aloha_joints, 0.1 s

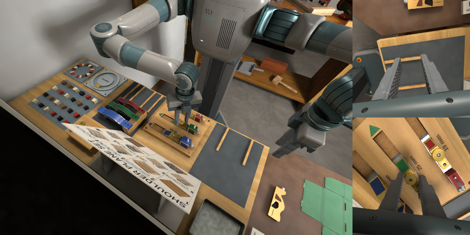R joints 86 12 -92 107 -95 88 52, 502 43 57, 0 0 -100, -67 74 0, 31. L joints 111 70 -104 118 -81 92 -44, 492 407 169, 0 0 -100, 100 -2 0, 40. Torso joints 727. Base. Camera 870 211 649, -51 -28 -81, -51 86 3
[1.936, 1.226, -1.815, 2.066, -1.417, 1.598, -0.760, 0.31, 1.503, 0.212, -1.607, 1.866, -1.651, 1.540, 0.916, 0.25, 0.727, 0.000, 0.000, 0.000]

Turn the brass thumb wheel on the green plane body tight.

[1.936, 1.226, -1.815, 2.066, -1.417, 1.598, -0.761, 0.31, 1.515, 0.210, -1.621, 1.865, -1.642, 1.528, 0.298, 0.25, 0.727, 0.000, 0.000, 0.000]
